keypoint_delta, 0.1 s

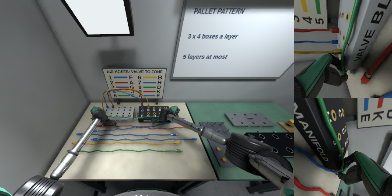R 220 579 455, 69 73 -1, 1 0 100, 8, tips 15 34 124, 24 56 126, 7 59 126, -10 40 59, -21 40 54. L -386 579 451, -71 70 0, 0 0 -100, 7, tips 15 -34 125, 24 -55 126, 6 -58 126, -10 -40 59, -21 -40 54. Base. Head 0 40. Camera 616, 0 65 76, 100 0 0

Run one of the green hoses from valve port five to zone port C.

R502485500491508509491508492t501511497i499494498m500494498r500501498l500501498 L498485498509508508509508493t501486496i498507498m500507497r500499498l500499499 B500500500
